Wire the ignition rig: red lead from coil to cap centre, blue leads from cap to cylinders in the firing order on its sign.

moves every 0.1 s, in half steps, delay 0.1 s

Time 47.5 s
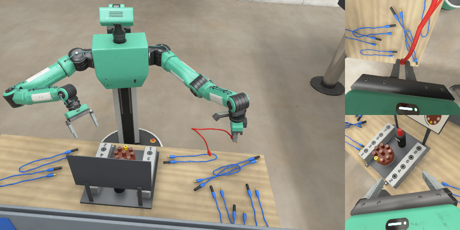C541 R401748498541582460430500428110e296734548 L581725469515599498510500599015e546709551

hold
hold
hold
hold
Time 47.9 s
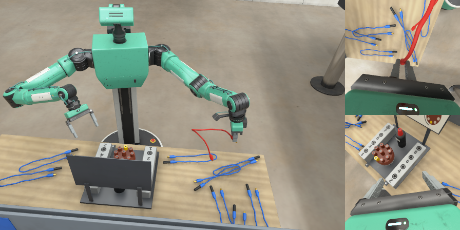C541 R401748498541582460430500428110e296734548 L581725469515599498510500599015e546709551

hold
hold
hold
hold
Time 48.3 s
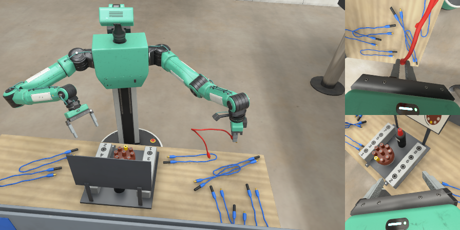C541 R401748498541582460430500428110e296734548 L581725469515599498510500599015e546709551

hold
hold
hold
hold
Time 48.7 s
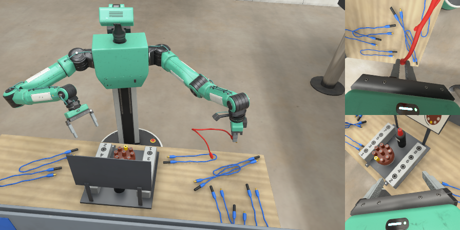C541 R401748498541582460430500428110e296734548 L581725469515599498510500599015e546709551

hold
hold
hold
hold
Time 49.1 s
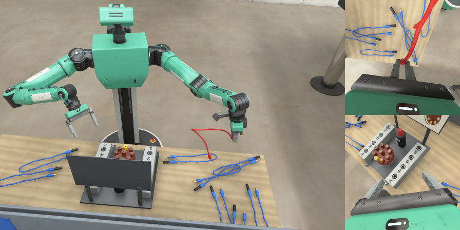C541 R401748498541582460430500428110e296734548 L581725469515599498510500599015e546709551

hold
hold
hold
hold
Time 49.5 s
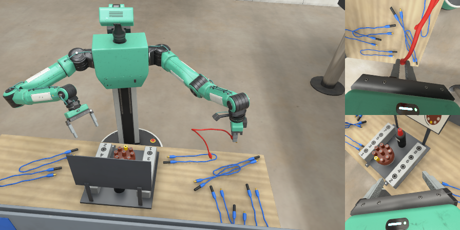C541 R401748498541582460430500428110e296734548 L581725469515599498510500599015e546709551

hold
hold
L477494507500500502500
Re502504498 L452488510500500504500e522502515
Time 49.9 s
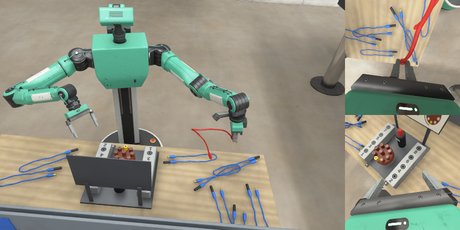C541 R401748498541582460430500428110e296734548 L581725469515599498510500599015e546709551

Re502506498 L426486513499500506500e547486532
L409486519501500508500e546474536
L395488522503500512500e529476526
L389486521503500512500e516476516
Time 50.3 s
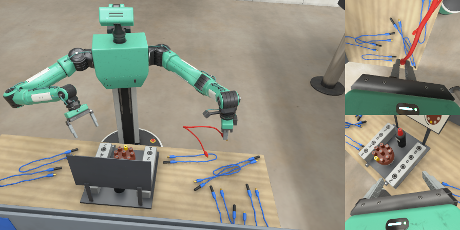C541 R401748498541582460430500428110e296734548 L567724471512599498511501599015e554709556

L387486519501500512500e507482507
L385484518501500510500e502476504
L387486519501500510500e498468502
L387484519501502512500e494458499
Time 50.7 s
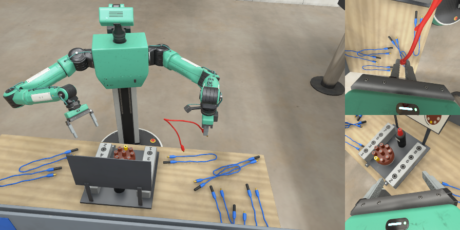C541 R401748498541582460430500428110e296734548 L544722475504600499511500599015e557705559

L387484519501502512500e490456499
L387484517501500512500e484452496
L387484517501500510500e477450491
L387484519503500510500e470466482
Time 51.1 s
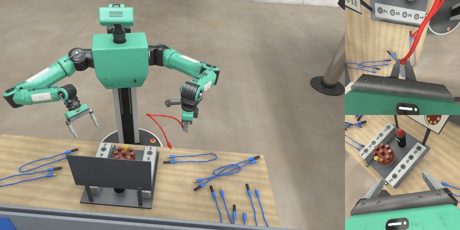C541 R401748498541582460430500428110e296734548 L520720478497600500512500599015e556695560

L387486519503500510500e468484480
L387488519501500512500
L389488517501502510500
L391488519501502510500
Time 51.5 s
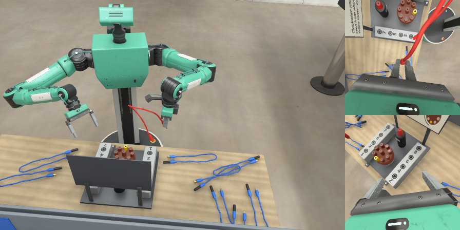C541 R401748498541582460430500428110e296735548 L497718482490599501512500599015e550690557

L391488519501500510500e455496470
L391488519501500510500e453492472
L412488516501500508500
L434492512501502508500
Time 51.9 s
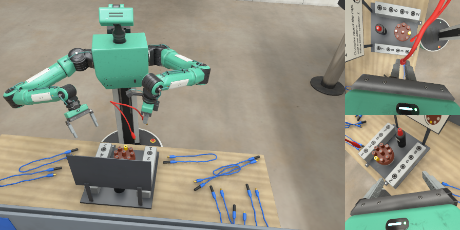C541 R401748498541582460430500428110e296735548 L473716485484599502513500599015e542690551

L467494508
hold
hold
hold
